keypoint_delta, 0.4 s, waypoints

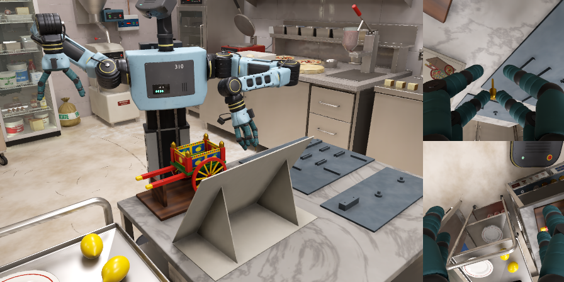R -509 280 1164, 0 100 0, 96 0 28, 112, tips 19 -66 131, 19 66 131, -19 66 131, -19 -66 131. L 133 492 1207, 34 93 -13, 35 0 94, 22, tips 19 19 131, 19 -19 131, -19 -11 131, -19 11 131. Base. Camera 645, -1 37 93, 100 2 0

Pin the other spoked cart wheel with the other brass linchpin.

R500500500500500500500500500 L461453497487507496476505491i500500500m500509497r500493497 B500500500
